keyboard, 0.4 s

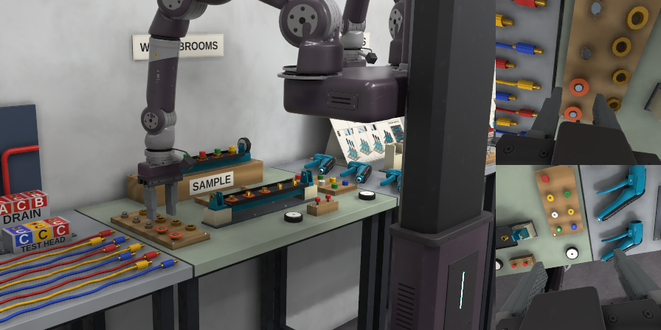R 308 222 1814, 0 100 0, 73 0 68, 94. L -202 431 1352, 0 100 0, 73 0 68, 44. Base. Camera 1298, 0 23 97, 100 0 0

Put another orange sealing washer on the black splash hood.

L> f3
